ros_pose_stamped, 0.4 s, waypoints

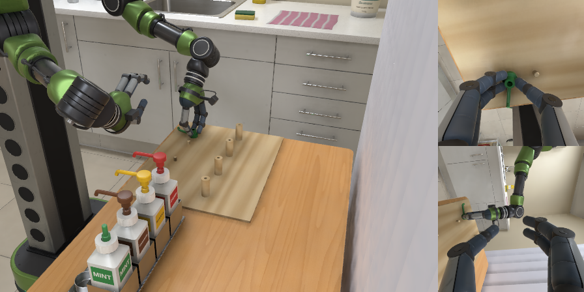R 389 -173 999, -1 100 0, 0 0 100, 40, tips 0 -29 145, 12 28 146, -12 28 146. L 430 48 793, 1 0 -100, -26 -97 0, 12, tips 0 14 146, 12 -15 147, -12 -15 147. Base. Camera 856 -996 1394, -27 82 -50, 95 32 1
right_pose: {position: {x: 0.3890, y: -0.1734, z: 0.9987}, orientation: {x: 0.002, y: -0.706, z: -0.708, w: 0.002}}
right_gripper: {position: 0.0397}
right_thumb: {thumb_x: 0.0000, thumb_y: -0.0290, thumb_z: 0.1454}
right_index: {index_x: 0.0115, index_y: 0.0279, index_z: 0.1463}
right_middle: {middle_x: -0.0115, middle_y: 0.0277, middle_z: 0.1464}
left_pose: {position: {x: 0.4303, y: 0.0483, z: 0.7934}, orientation: {x: -0.991, y: 0.132, z: -0.005, w: 0.001}}
left_gripper: {position: 0.0120}
left_thumb: {thumb_x: 0.0000, thumb_y: 0.0142, thumb_z: 0.1464}
left_index: {index_x: 0.0115, index_y: -0.0147, index_z: 0.1474}
left_middle: {middle_x: -0.0115, middle_y: -0.0152, middle_z: 0.1473}
base: {forward: 0.0000, left: 0.0000, turn_left: 0.000}

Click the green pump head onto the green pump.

right_pose: {position: {x: 0.3891, y: -0.1734, z: 0.9987}, orientation: {x: -0.001, y: -0.709, z: -0.705, w: 0.006}}
right_index: {index_x: 0.0115, index_y: 0.0280, index_z: 0.1462}
right_middle: {middle_x: -0.0115, middle_y: 0.0277, middle_z: 0.1463}
left_pose: {position: {x: 0.4299, y: 0.0489, z: 0.8006}, orientation: {x: -0.991, y: 0.132, z: -0.007, w: 0.001}}
left_gripper: {position: 0.0000}
left_thumb: {thumb_x: 0.0000, thumb_y: 0.0041, thumb_z: 0.1414}
left_index: {index_x: 0.0115, index_y: -0.0066, index_z: 0.1435}
left_middle: {middle_x: -0.0115, middle_y: -0.0073, middle_z: 0.1442}
base: {forward: 0.0000, left: -0.0002, turn_left: 0.000}
